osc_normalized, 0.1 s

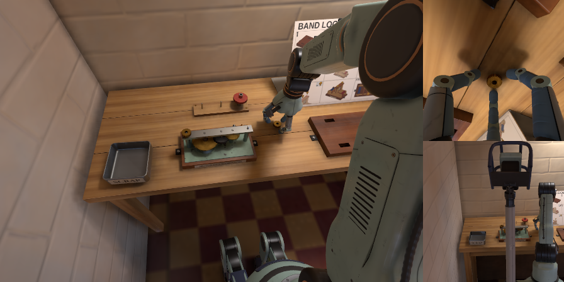R 465 -109 19, 1 0 -100, 100 -1 1, 49, tips 0 -35 146, 30 17 146, -25 14 146. Base. Camera 52 200 575, 55 -8 -83, -14 -99 0

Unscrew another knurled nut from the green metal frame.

[-0.004, 0.001, 0.088, 0.000, -0.001, -0.083, 0.68, 0.000, 0.036, -0.013, -0.043, -0.027, -0.018, 0.038, -0.024, -0.019, 0.000, 0.000, 0.000]
